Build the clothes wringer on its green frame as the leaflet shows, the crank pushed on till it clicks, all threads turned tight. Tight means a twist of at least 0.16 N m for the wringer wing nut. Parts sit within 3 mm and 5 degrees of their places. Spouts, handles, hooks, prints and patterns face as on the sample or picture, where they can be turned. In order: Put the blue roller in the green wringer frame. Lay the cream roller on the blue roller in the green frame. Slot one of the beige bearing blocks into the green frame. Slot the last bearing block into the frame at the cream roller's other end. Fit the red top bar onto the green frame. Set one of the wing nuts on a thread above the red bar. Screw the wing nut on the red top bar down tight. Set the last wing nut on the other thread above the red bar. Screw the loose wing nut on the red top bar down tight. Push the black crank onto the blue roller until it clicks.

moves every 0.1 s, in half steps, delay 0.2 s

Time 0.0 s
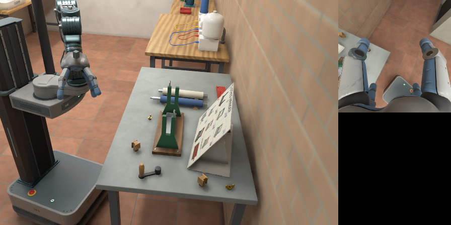C533 R415642493513584447411533531160t500407658i593500658m500593658r407500658e382590595

hold
B504500502
B513500506
B525500512
B537501518
B546501522
B554501524
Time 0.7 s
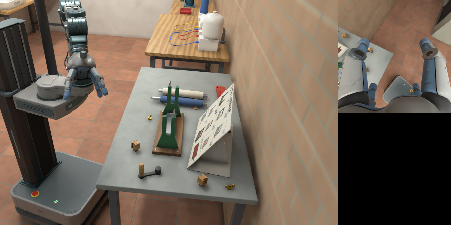C533 R424642492515584447410534529160t500407658i593500658m500593658r407500658e387590594

B559501526
B561502529
B561502529
B558502525
B552501522
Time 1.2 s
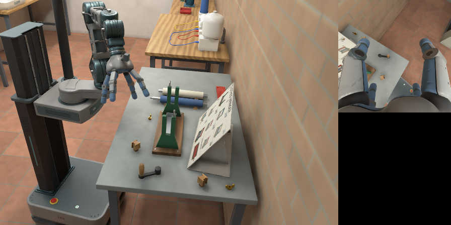C533 R464643492520584449408533519160t500407658i593500658m500593658r407500658e415590590

B544501519
B534501515
B522500510
B510500503
hold
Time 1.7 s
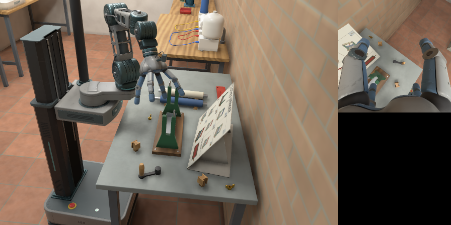C533 R495643495524584451406533512160t500407658i593500658m500593658r407500658e440590588

hold
hold
hold
hold
hold
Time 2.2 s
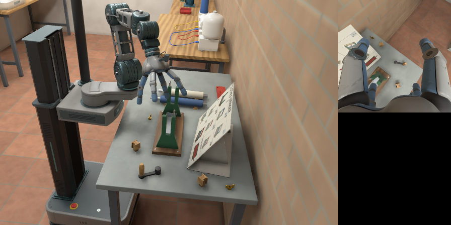C533 R496642495524584451406533512160t500407658i593500658m500593658r407500658e442590588

hold
R510500516501494504500t500512500i488500500m500488500r512500500
R520500534503486505500
R528500548504480507500t500511499i489500499m500489499r511500499
R534502555505476509500t500510499i490500499m500490499r510500499
R540502566505472511500t500512500i489500500m500489500r511500500
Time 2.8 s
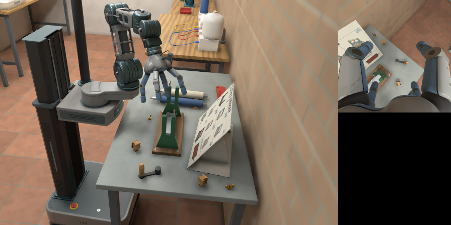C533 R498643500525585454405531506146t500418658i583500658m500583658r417500658e441590589

R545502573505470511500t500512500i488500500m500488500r512500500
R545502575505468509500t500513500i488500500m500488500r512500500
R546504577506466509500t500512500i488500500m500488500r512500500
R546504577506464509500t500512500i488500500m500488500r512500500
R547502576504464507500t500505500i489500500m500489500r511500500
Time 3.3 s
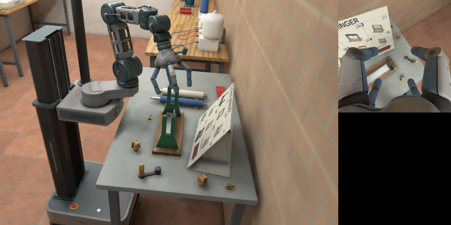C533 R510643519528589464404522480110t500437657i566500658m500566658r434500658e438589589

R546502577506466507500t500504500i495500500m500495500r505500500
R546502577505466505500t500501500i499500500m500499500r501500500
R547502576505466503500t500507499i492500499m500492499r508500499
R548502578505464503500t500501500i497500500m500497500r503500500
R546504577505464503500t500506500i490500499m500490499r510500499
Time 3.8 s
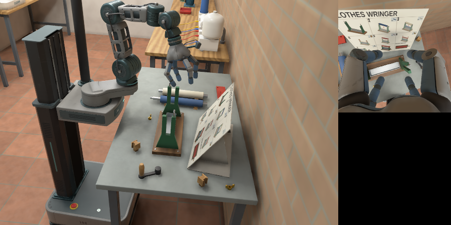C533 R522644540531592478415517451091t500446657i556500658m500556658r445500658e438588588

R546504577504464501500t500498500i501500500m500501500r499500500
R546502577504464499500t500498500
R546502577504464499500
R543506575504466499500
R541510574501466498500
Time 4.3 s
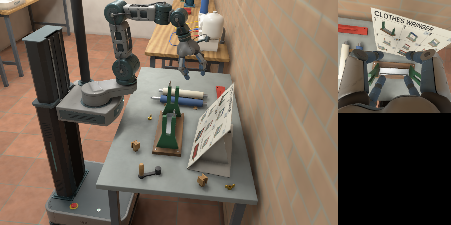C533 R535645562534594492435517426084t500448657i551500657m500551657r449500657e442587585

R534516572501464498500m500501500r499500500
R529520569502464499500i501500500
R520528565500464500500
R513536563498464501500
R504544561497464503500
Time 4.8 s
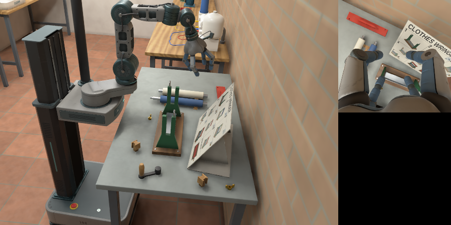C533 R544649582535594504463518409086t500447657i552500657m500552657r448500657e449587584

R498550554497464503500
R489558551495464505500e514502515
R482564548496464507500
R475570546494464508500
R472572543494464508500
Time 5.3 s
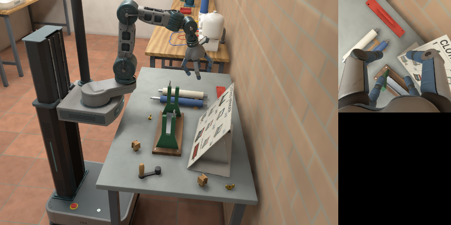C533 R544663598528595511495513401086t500447657i553500657m500553657r447500657e454587586

R468574542496466507500
R468574542496466507500
R469574539498464509500
R469574539498464509500
R471570537498468507500
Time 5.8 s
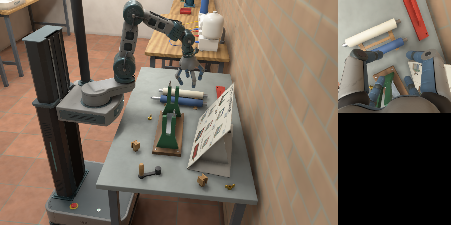C533 R535683610516598514528509404086t500447657i553500657m500553657r447500657e460588589

R473564536500470506500
R477556531502474506500
R480548526501478504500
R483538521501482504500
R488528516501486502500
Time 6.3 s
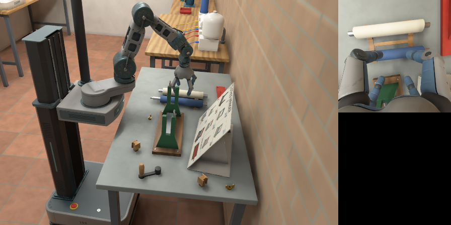C533 R528701619505598517553511416086t500447657i553500657m500553657r447500657e470591593

R494514508501492502500
R497504503
hold
hold
hold
hold
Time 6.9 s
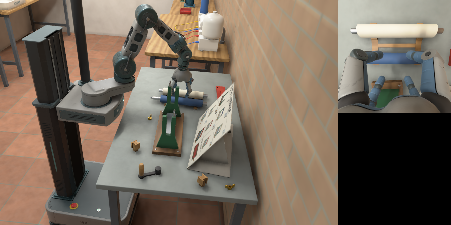C533 R526706622502599517560512421086t500447657i553500657m500553657r447500657e474593595

hold
R501498498
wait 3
R502520506
R501540510
R503546510499500498500
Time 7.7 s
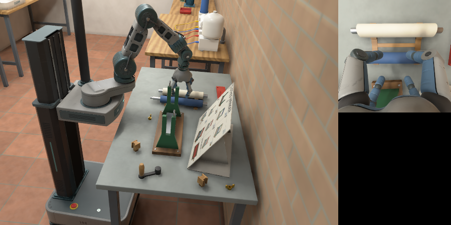C533 R526706622502598517560512421086t500447657i553500657m500553657r447500657e474593595

R502544506
R501542504
R501538504
R501532502
R500526500
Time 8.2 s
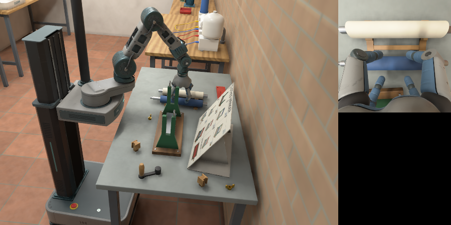C533 R526717624502599517560512421086t500447657i553500657m500553657r447500657e482597598

R500522500
R500516500
R498508501
R500502500
hold
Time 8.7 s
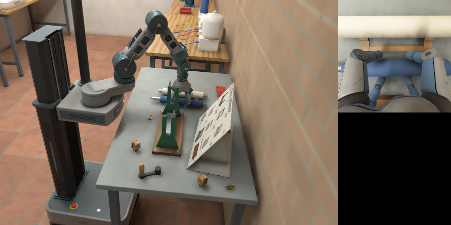C533 R526724625503599517560512421086t500447657i553500657m500553657r447500657e486601600

hold
Rt500505500i495500500m500495500r505500500
hold
Rt500505500i495500500m500495500r505500500
Rt500505500i495500500m500495500r505500500
Rt500505500i495500500m500495500r505500500
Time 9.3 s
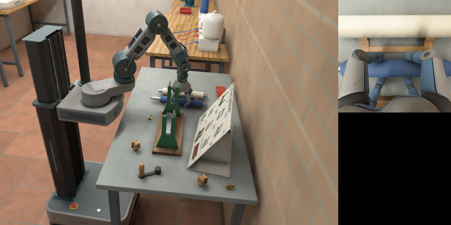C533 R526725625503599517560512421078t500451657i549500657m500549657r451500657e487601600

Rt500505500i495500500m500495500r505500500
Rt500501500i495500500m500495500r505500500
Rt500499500i495500500m500495500r505500500
Rt500501500i499500500m500499500r501500500
Rt500514497i482500495m500482495r518500495
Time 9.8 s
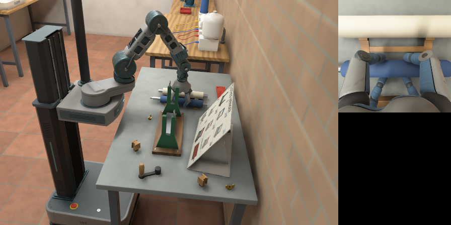C533 R526725625503599517560512421068t500456657i544500657m500543657r457500657e487601600

Rt500525491i464500485m500465485r536500485
Rt500532486i453500475m500454475r546500475
Rt500530487
Re506498490
Ri456500477m500456476e512496482
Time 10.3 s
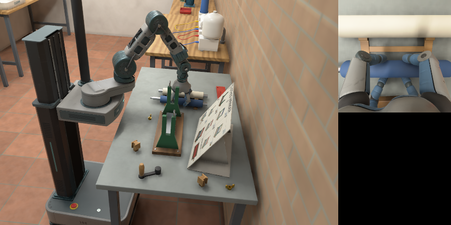C533 R526725625503599517560512421060t500460656i540500657m500539657r460500657e487601600

hold
Re509498481
hold
Re508500477
hold
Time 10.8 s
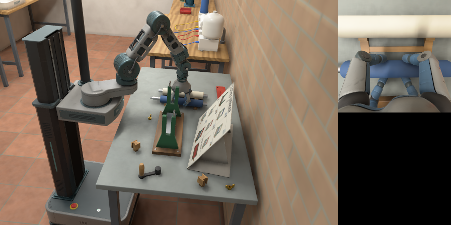C533 R526725625503599517560512421060t500460656i540500657m500539657r460500657e489600597

Re504504476
Re503506474
Re501506475
Re500506477
Re498508478
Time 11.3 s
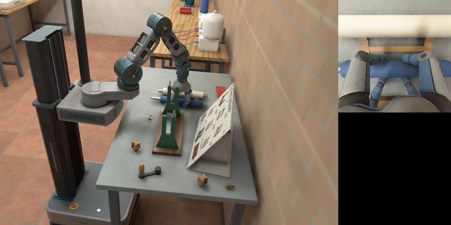C533 R526725625503599517560512421060t500460656i540500657m500539657r460500657e490601591

Re498510478
Re496510476
Re496514478
Re494514477
R499494498i456501477r544501476e492512477
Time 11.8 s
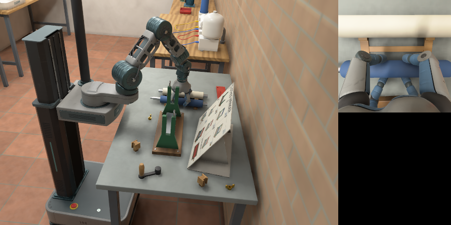C533 R526725625503599517560512421060t500460656i540500657m500539657r460500657e490604585

R499480498i456501477r544501476
R498462501i456501477r544501476
R494446500501496498500i456501477r544501476
R484434496500492492500i456501477r544501476
R474424495498486486500i456502477r544502476
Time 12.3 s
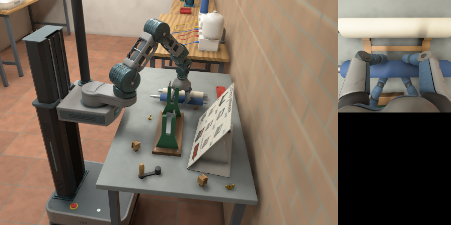C533 R526720625503599517560512421060t500460656i540500657m500539657r460500657e487605580

R461422494497480482500i456502477r544502476
R454422492494474479500i456502477r544502476
R450420491494472477500i456502477r544502476
R448422491491472475500i456502477r544502476
R450424491491472475500i456502477r544502476
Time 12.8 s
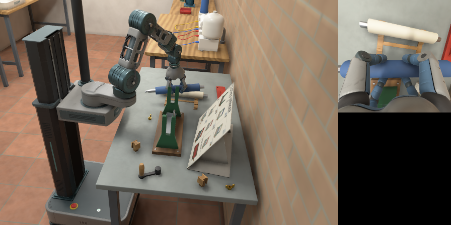C533 R517701623515598516574499433060t500460656i540500657m500539657r460500657e471593572

R450426491490472478500i456502477r544502476
R450428491487472476500i456502477r544502476
R453432486487472476500i456502477r544502476
R458436482486474479500i456502477r544502476
R466440472484474479500i456502477r544502476
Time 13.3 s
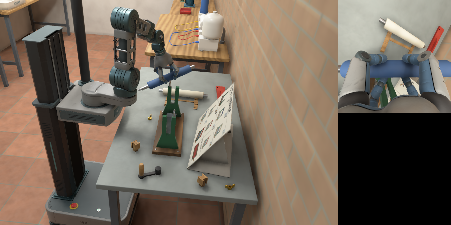C533 R504681620534593514586475456060t500460656i540500657m500539657r460500657e454587556

R470446467482472480500i456502477r544502476e500502454
R476452459480474480500i456502477r544502476
R484458448480474480500i456502477r544502476
R491466444478474481500i456502477r544502476
R497472436475474484500i456503477r544503476
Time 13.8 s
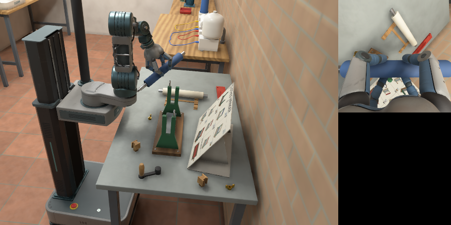C533 R496667610548587511587454484060t500460656i540500657m500539657r460500657e452587542

R505478426473476484500i456503477r544503476e499506457
R512482420473476484500i456503477r544503476e478502448
R516488413474476486500i456503477r544503476e455498442
R519492410472476489500i456503477r544503476e440498439
R519494410472478489500i456503477r544503476e429500445
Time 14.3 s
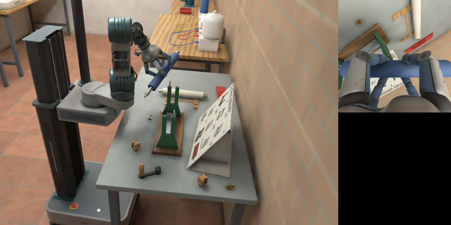C533 R498661591559581505579441517060t500460656i540500657m500539657r460500657e453589528

R520492412472478489500i456503477r544503476e422500450
R517492419475480490500i456503477r544503476e425500458
R515494425477482492500i456503477r544503476e430500469
R516494436479484493500t500528488i456503477r544503476e434500478
R514492443482486495500i456503477r544503476e439500489
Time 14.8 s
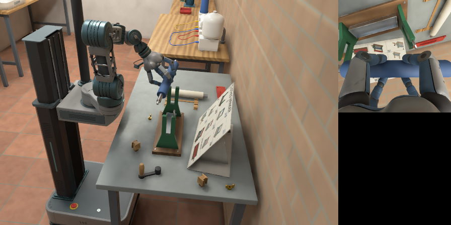C533 R503660567566575498567443547060t500460656i540500657m500539657r460500657e434589514

R509494450484490496500i456503477r544503476e447500496
R507494459486492495500i456503477r544503476e456500499
R508494467489492497500i456503477r544503476e465500501
R506494476491494496500i456503477r544503476e475500500
R500496485i456503477r544503476
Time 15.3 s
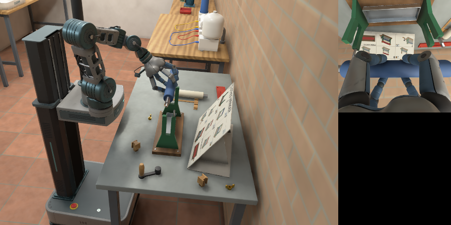C533 R507660553570571494558449563060t500460656i540500657m500539657r461500657e419589511

Ri456503476r544503475
Ri456503476r544503475
Ri456503476r544503475
Ri456503476r544503475
Ri456503476m499455475r544503475
Ri456503476r544503475
Ri456503476r544503475
R500500500i456503476r544503475
R501512504502498499500i456503476r544503475e495496514
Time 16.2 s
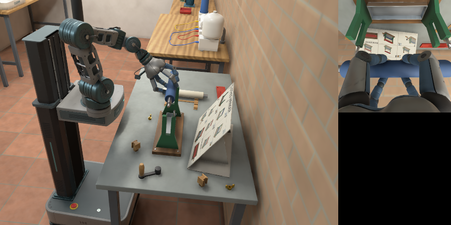C533 R507659551571570493556450566060t500460656i540500657m500539657r461500657e415589511

R502526506i456503476r544503475e492492525
R501536504i456504476r544503475e496492530
R499540502i456504476r544503475e501492533
R498538501i456504476r544504475e502494531
R498534501i456504477r544504476e503496528
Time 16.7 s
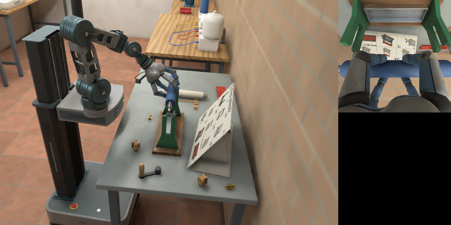C533 R508666552571570494556449566060t500460656i540500657m500539657r461500657e415588516

R498528501i456504477r544504476e504498524
R498522501i456504477r544504476e503498520
R498520499i456504477r544504476e502500516
R498520499i456504477r544504476e505502517
R498522501i456504477r544504476e506502521
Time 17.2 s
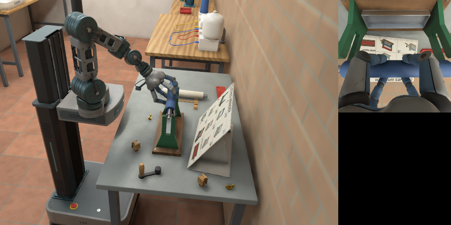C533 R508676552571570494556449566060t500460656i540500657m500539657r461500657e417586524

R499528502i456504477r544504476e507504527
R498536501i456504477r544504476e513506532
R498544499i456504477r544504476e519510532
R498548499i456504477r544504476e527512532
R498546501t500528489i456504477r544504476e531512529
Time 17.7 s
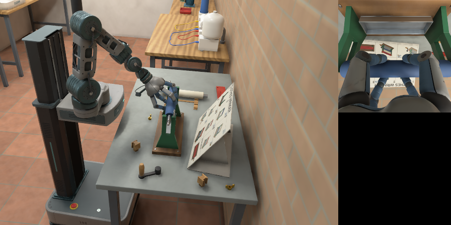C533 R508685552571570494556449566060t500460656i540500657m500539657r461500657e419587531

R498542501i456504477r544504476e532512527
R498538501i456504477r544504476e529514523
R498532499i456504477r544504476e525514522
R498528499i456504477r544504476e522512519
R498524501i456504477r544504476e519512518
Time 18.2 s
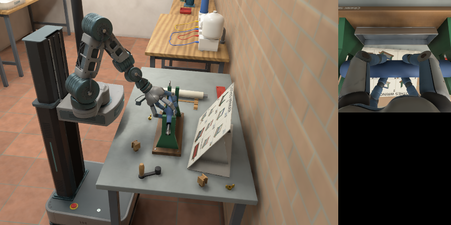C533 R508696552571570494556449566060t500460656i540500657m500539657r461500657e428591539

R498520501i456504477r544504476e514512515
R498514501i456504477r544504476e511508510
R498512501i456504476m499455474r544504475e508508508
Ri456504476r544504475e503504503
Rt500527489i456504477r544504476
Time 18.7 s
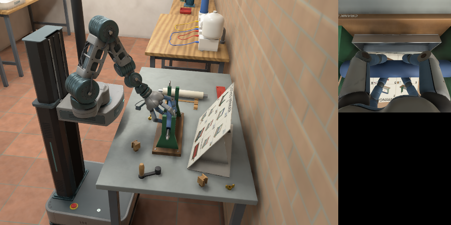C533 R508704552571570494556449566060t500460656i540500657m500539657r461500657e434594544

Ri456504477r544504476
Ri456504477r544504476
R498500501t500520493i467503486m500466484r533503485
Rt500506498i490501497m500489497r510501497
Rt500499500i501500500m500501500r499500500
Rt500497500i503500500m500503500r497500500
Rt500495500i505500500m500505500r495500500
Rt500488500i512500500m500512500r488500500
Rt500487501i512500500m500513500r487500500
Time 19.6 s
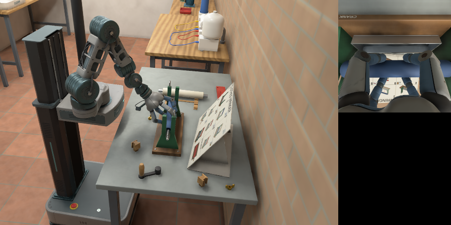C533 R508704552571570494555449566066t500457656i543500657m500542657r458500657e434595545

Rt500494501i507500500m500508500r492500500
Ri502500500m500502500r498500500
Rt500502500
R499496498
R494478500
R488456503501498502500
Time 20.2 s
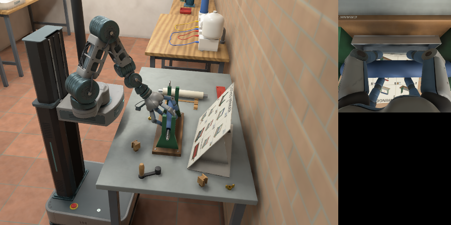C533 R508704552571570494556449566088t500447657i554500657m500553657r446500657e434595545

R494438510501494502500
R507428517499490502500e446474452
R529422531499484504500e459482455
R545420544499478504500
R559424548498472507500
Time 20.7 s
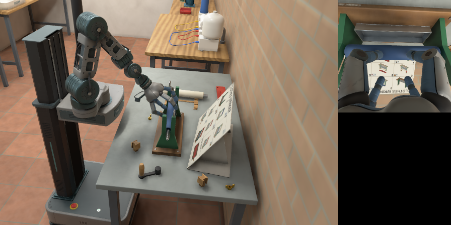C533 R508690555570572498553450569087t500447657i554500657m500553657r446500657e424589536

R564428551498470507500
R566430553499470502500
R566434553501470502500
R564436553501470502500
R562440554500470500500
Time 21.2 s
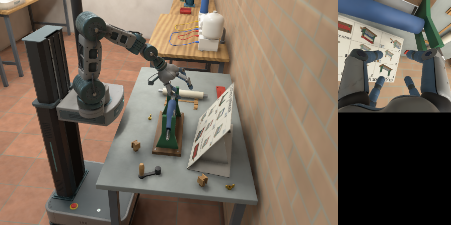C533 R524670569565575515535454582087t500447657i554500657m500553657r446500657e425587529

R557452557498470501500
R551464559496470501500
R542478563496470501500
R532492566494470502500
R522508567492470502500
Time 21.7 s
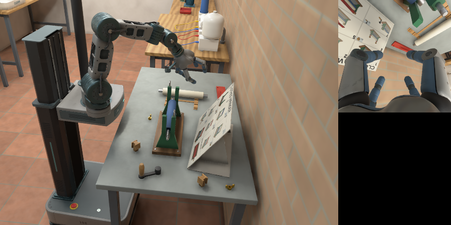C533 R539657585556577530511457589087t500447657i554500657m500553657r446500657e438588532

R514522569491470505500
R505538571489470505500
R497550573489470505500
R488562572488470508500
R482572571488470509500
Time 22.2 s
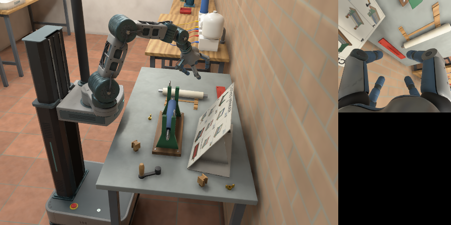C533 R543662604543582538487465593087t500447657i554500657m500553657r446500657e454591541

R480576572488470509500
R478576572489470507500
R478576570489470507500e548536553
R479574568490470509500e548542555
R480570565492472508500
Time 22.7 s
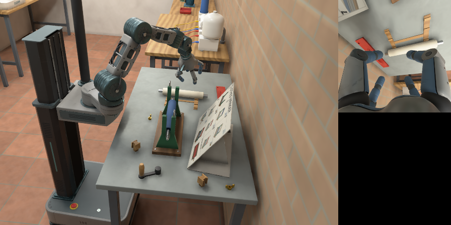C533 R537682624525589538463473589087t500447657i554500657m500553657r446500657e468598554

R483564560496474507500
R485556552498478507500
R487546543497482505500
R488536534497484505500
R491526527499488504500
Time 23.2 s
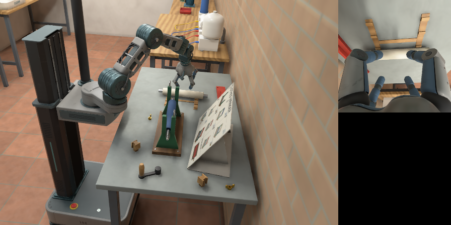C533 R532700640509593536444475579087t500447657i554500657m500553657r446500657e480608569

R497514513
hold
hold
hold
R500500500
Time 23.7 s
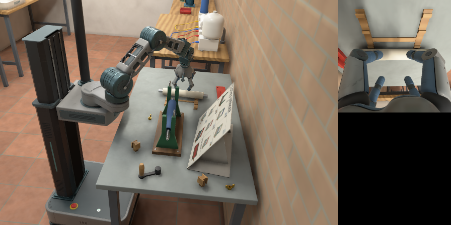C533 R530705644505593536439474575087t500447657i554500657m500553657r446500657e484612574

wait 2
R502518508
R505538517
R505548519
R504546514499500498500
R502542508
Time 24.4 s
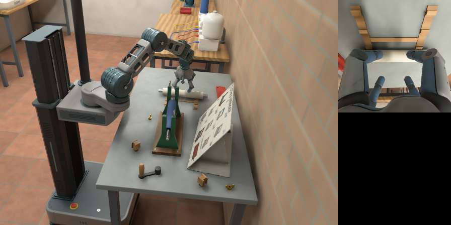C533 R531710647504593536439474575087t500447657i554500657m500553657r446500657e485614576

R502538506
R501534504
R501528502
R500522500
R500518500
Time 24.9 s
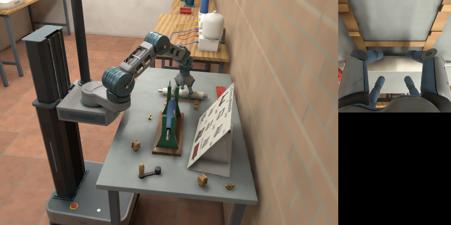C533 R531720649505593535439475575087t500447657i554500657m500553657r446500657e488620581

R500510500
hold
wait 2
Rt500505500i495500500m500495500r505500500
hold
Rt500505500
